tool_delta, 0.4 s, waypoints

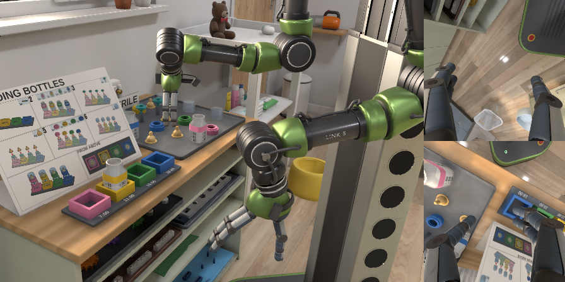R -102 446 1153, 0 100 -1, 3 -1 -100, 64, tips 0 -42 145, 12 40 146, -12 40 147. L 100 544 675, -30 95 -5, 94 30 16, 126, tips 0 75 145, 12 -74 147, -12 -74 147. Base. Camera 592, 2 41 91, 100 -5 0

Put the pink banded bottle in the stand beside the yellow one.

R565389496501500557501t500500500i500500500 L500500500500500500500
